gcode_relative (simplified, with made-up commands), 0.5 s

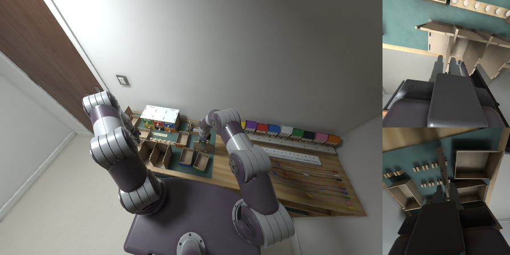R 478 29 152, 0 1 -100, -100 -1 0, 18. L 364 466 210, -1 0 -100, 0 -100 0, 18. Base. Camera 16 18 965, 58 12 -81, 20 -98 0

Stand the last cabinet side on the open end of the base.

T1 G91 G1 X-0.3 Y0.4 Z-8.7 A-0.1 B0.1 C0.0 S0.0
